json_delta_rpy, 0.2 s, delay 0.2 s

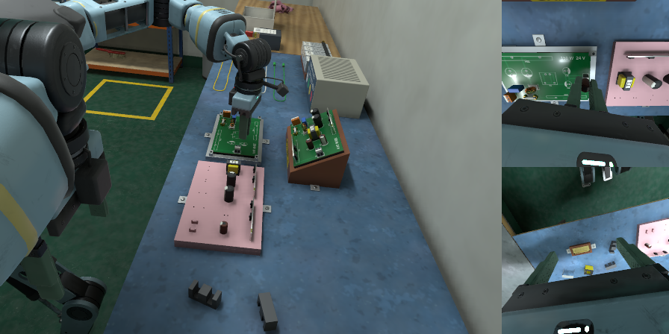R 317 -181 221, 0 0 -100, 0 100 0, 110. L 486 373 64, 0 -1 -100, -23 -97 1, 15. Base. Camera 499 -446 545, 2 81 -59, 99 5 9

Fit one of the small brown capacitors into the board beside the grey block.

{"left": {"position": {"x": 1.1, "y": 8.0, "z": -13.8}, "rotation": {"roll": -0.1, "pitch": 0.1, "yaw": 2.6}, "grip": 0.09}}
